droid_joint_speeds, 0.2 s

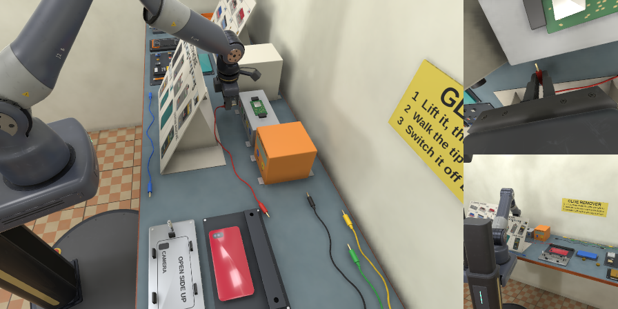R joints -2 57 68 12 52 10, 619 59 46, 5 16 -99, -26 -95 -17, 10. Torso joints 513. Base. Camera 286 -604 602, 32 60 -74, 89 -46 0

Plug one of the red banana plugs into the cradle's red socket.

[0.02, 0.08, -0.18, -0.02, 0.11, 0.01, 1.00, 0.000, 0.000, 0.000, 0.00]
